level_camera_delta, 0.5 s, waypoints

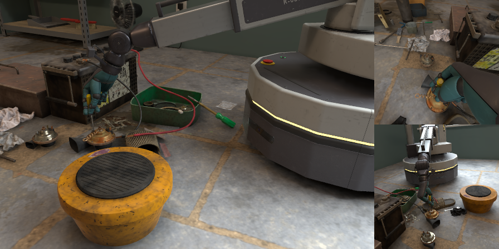R -280 387 845, -4 85 -53, -71 35 61, 0, tips 18 51 120, 28 58 122, 4 32 112, -8 29 64, -17 31 57. Camera 517, 1 45 89, 100 -3 0

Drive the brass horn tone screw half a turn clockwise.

R501502498499489500500t499507497i495487496m501511508r500500499l501500501
